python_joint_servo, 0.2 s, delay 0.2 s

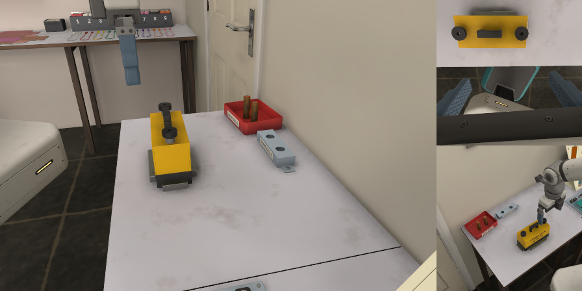R joints -30 -2 130 0 53 0, 354 166 1045, -1 -1 -100, 49 -87 0, 110. Torso joints 493. Base. Camera 605 -312 1182, -18 86 -49, 98 20 -1
arm.servo_j([-0.516, -0.037, 2.264, -0.002, 0.923, 0.008])
arm.gripper.move(0.110)
torso.move(0.493)
base.move(0.000, 0.000, 0.000)

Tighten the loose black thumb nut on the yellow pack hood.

finish()
